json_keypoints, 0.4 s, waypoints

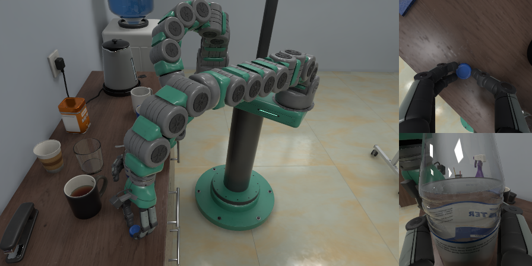R 847 -25 87, 99 12 0, 12 -99 0, 47, tips 0 -35 146, 12 30 147, -12 30 147. L 916 62 19, 29 -2 -96, -17 -98 -3, 23, tips 0 19 145, 12 -21 147, -12 -22 145. Camera 1179 397 635, -68 -40 -61, -53 85 4
{"right": {"points": [727.7, -40.0, 86.7, 842.7, 8.1, 86.6, 850.9, -58.9, 86.8], "thumb": [0.0, -34.9, 145.7], "index": [11.5, 29.7, 146.8], "middle": [-11.5, 29.7, 146.8]}, "left": {"points": [881.8, 64.6, 133.5, 912.8, 41.1, 18.0, 920.2, 83.6, 19.4], "thumb": [0.0, 18.7, 144.7], "index": [11.5, -21.3, 146.6], "middle": [-11.5, -21.9, 145.2]}}

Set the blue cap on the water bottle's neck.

{"right": {"points": [727.7, -39.8, 86.6, 843.6, 1.2, 86.5, 850.0, -51.5, 86.7], "thumb": [0.0, -27.0, 145.7], "index": [11.5, 21.9, 146.8], "middle": [-11.5, 21.8, 146.8]}, "left": {"points": [882.3, 64.2, 135.5, 914.6, 47.5, 20.3, 919.4, 75.3, 21.1], "thumb": [0.0, 9.3, 141.6], "index": [11.5, -8.2, 142.6], "middle": [-11.5, -19.4, 145.2]}}
